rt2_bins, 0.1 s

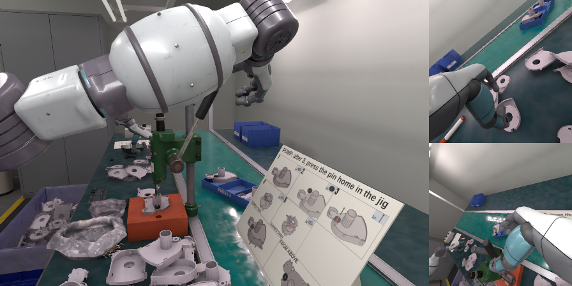R 945 -225 1202, -45 79 -42, 88 31 -36, 84, tips 21 6 153, 30 111 155, 5 111 155. L 752 637 814, 0 0 -100, -97 23 0, 24, tips 24 -27 133, 25 -90 136, 9 -54 91. Base. Camera 724 -904 1231, 26 94 -23, 96 -27 1

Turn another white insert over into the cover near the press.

0 128 128 128 128 128 128 73 128 128 128 128 128 128 128 128 128 128 129 127 128 128 128 194 128 128 128 128 128 128 128 128 128 128 128 128
